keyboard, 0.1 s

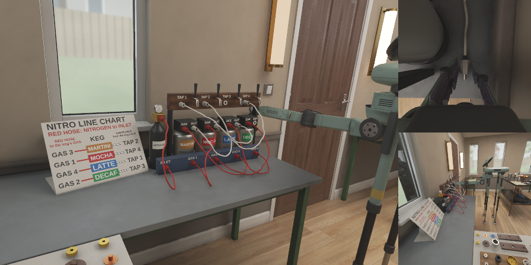R 314 500 1680, -32 93 -19, -50 1 87, 29. Base. Camera 1271, 1 25 97, 100 -5 0

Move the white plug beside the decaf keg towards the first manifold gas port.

> a1 f2
